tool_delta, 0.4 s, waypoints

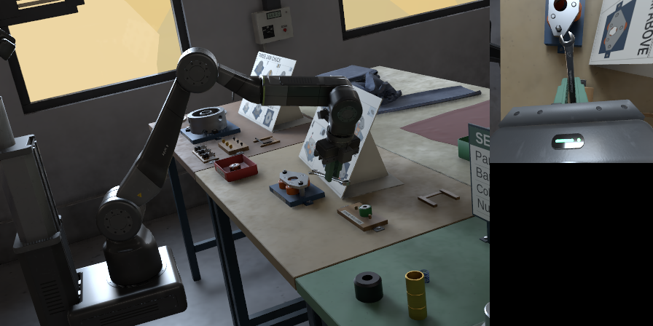R 136 593 1492, -21 92 34, 88 2 47, 12. Base. Camera 697, -6 33 94, 99 17 0

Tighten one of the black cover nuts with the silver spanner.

R507498546504505487488 B500500500
